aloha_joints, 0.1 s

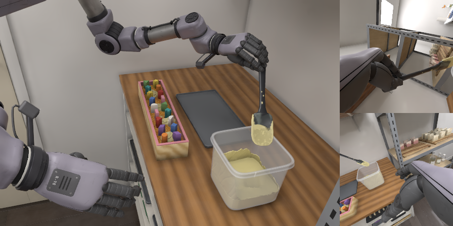R joints -22 40 135 50 -50 50, 393 -232 297, 4 73 -68, 99 -12 -7, 96, tips 15 -12 123, 26 105 124, 5 106 125, -16 106 122, -40 102 103. L joints 10 18 101 83 -32 -92, 638 235 343, 89 -16 -43, -22 67 -71, 2, tips 15 -35 124, 21 -51 125, 5 -52 125, -11 -49 122, -29 -50 108. Torso joints 754. Base. Camera 603 -578 698, -22 80 -56, 96 29 3
[0.175, 0.317, 1.770, 1.450, -0.555, -1.604, 0.02, 0.015, -0.035, 0.124, 0.021, -0.051, 0.125, 0.005, -0.052, 0.125, -0.011, -0.049, 0.122, -0.029, -0.050, 0.108, -0.388, 0.703, 2.349, 0.870, -0.876, 0.870, 1.00, 0.015, -0.012, 0.123, 0.026, 0.105, 0.124, 0.005, 0.106, 0.125, -0.016, 0.106, 0.122, -0.040, 0.102, 0.103, 0.754, 0.000, 0.000, 0.000]

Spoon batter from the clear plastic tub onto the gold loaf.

[0.141, 0.275, 1.791, 1.312, -0.598, -1.589, 0.00, 0.020, -0.070, 0.108, 0.019, -0.027, 0.113, 0.005, -0.043, 0.120, -0.011, -0.046, 0.121, -0.030, -0.050, 0.108, -0.388, 0.703, 2.349, 0.870, -0.876, 0.870, 1.00, 0.015, -0.012, 0.123, 0.026, 0.105, 0.124, 0.005, 0.106, 0.125, -0.016, 0.106, 0.122, -0.040, 0.102, 0.103, 0.754, 0.000, 0.000, 0.000]
